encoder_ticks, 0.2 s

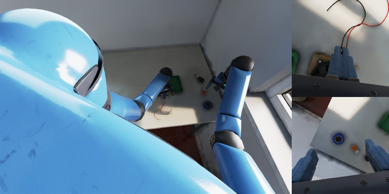R joints -22 39 71 0 -109 22, 605 1 282, 0 0 -100, 0 100 0, 94. L joints 9 15 69 7 -91 51, 494 249 65, -11 -15 -98, -86 51 2, 3. Torso joints 832. Camera 78 42 938, 34 30 -89, 67 -74 0
1793,2489,2851,2048,805,2303,94,2146,2221,2829,2131,1010,2626,3,832

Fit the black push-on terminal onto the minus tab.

1793,2488,2853,2048,803,2303,94,2156,2262,2737,2148,1030,2526,0,832
